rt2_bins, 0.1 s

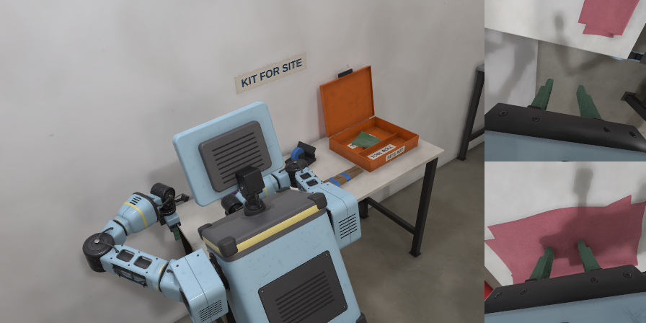R 407 -39 14, 0 0 -100, -2 -100 0, 45. L 481 199 148, 1 1 -100, -100 0 -1, 45. Base. Camera -678 370 1213, 75 -34 -56, -48 -87 -13

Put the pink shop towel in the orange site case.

0 128 128 128 128 128 128 157 128 128 128 128 128 128 151 128 128 128
